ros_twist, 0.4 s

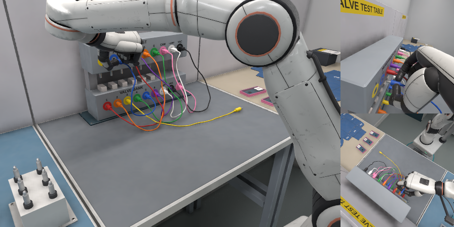R 728 172 1058, 50 -19 -84, 11 -95 28, 0, tips 25 51 154, 26 80 157, 9 64 90, -14 61 80, -31 59 73. Base. Camera -83 460 1312, 77 -45 -45, -50 -87 1

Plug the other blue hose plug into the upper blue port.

twist: {linear: {x: 0.025, y: 0.004, z: -0.001}, angular: {x: 0.01, y: -0.11, z: -0.04}}
gripper: {position: 0.000}
thumb: {thumb_x: 0.000, thumb_y: 0.000, thumb_z: 0.000}
index: {index_x: 0.000, index_y: 0.000, index_z: 0.000}
middle: {middle_x: 0.000, middle_y: 0.000, middle_z: 0.000}
ring: {ring_x: 0.000, ring_y: 0.000, ring_z: 0.000}
little: {little_x: 0.000, little_y: 0.000, little_z: 0.000}
cmd_vel: {linear: {x: 0.000, y: 0.000}, angular: {z: 0.000}}
